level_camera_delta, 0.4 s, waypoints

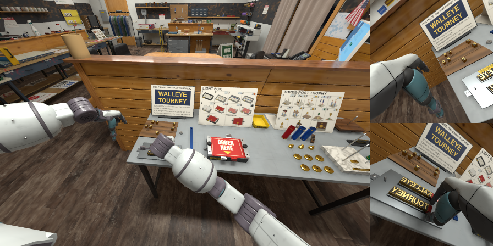R -99 645 443, 0 100 0, 15 0 99, 14, tips 21 34 153, 23 83 155, 9 54 91. L -394 525 528, 0 100 -1, -7 -1 -100, 85, tips 22 13 152, 22 -130 153, 9 -54 93. Base. Head 7 42. Camera 688, 0 67 74, 100 0 0

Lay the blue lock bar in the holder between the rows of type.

R500480499500500500499t500500500i500500500m500500502 L500500500500500500499t500500500i499500500m500500499 B500500500 E498500
